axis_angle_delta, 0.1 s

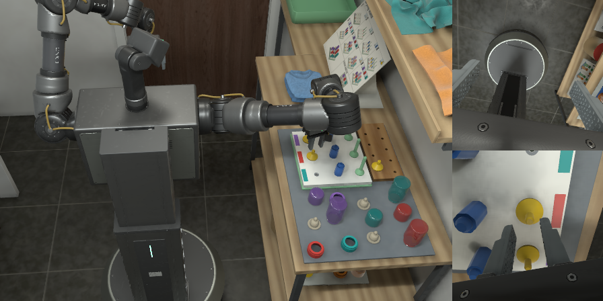R 129 -608 101, 0 0 -100, -25 97 0, 30. L 387 -10 286, 0 0 -100, 0 -100 0, 110. Base. Camera -1014 -149 1458, 64 -7 -76, -9 -100 2

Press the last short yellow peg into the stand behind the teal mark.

right position: -0.7 -2.4 4.0; rotation: 0.01 0.00 1.00 1.0
left position: 0.0 0.1 0.0; rotation: -0.94 -0.34 0.10 0.1
base: 0.0 0.0 0.0
